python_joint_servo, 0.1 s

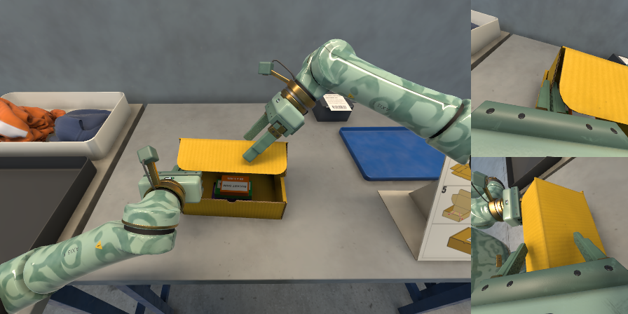R joints 85 31 -73 87 140 -88 -3, 493 -32 197, -20 66 -72, 95 -5 -32, 92. L joints 38 32 -61 133 17 -107 100, 485 119 138, 92 -2 -39, -1 -100 3, 2. Torso joints 337. Base. Head 0 46. Camera 147 0 515, 70 0 -72, 0 -100 0
right.servo_j([1.478, 0.544, -1.277, 1.510, 2.449, -1.535, -0.059])
right.gripper.move(0.092)
left.servo_j([0.659, 0.566, -1.060, 2.325, 0.291, -1.860, 1.745])
left.gripper.move(0.002)
torso.move(0.337)
base.move(0.000, 0.000, 0.000)
head.move(-0.002, 0.800)

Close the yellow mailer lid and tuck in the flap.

right.servo_j([1.459, 0.561, -1.271, 1.552, 2.396, -1.500, -0.075])
left.servo_j([0.662, 0.560, -1.055, 2.321, 0.307, -1.868, 1.738])
left.gripper.move(0.014)
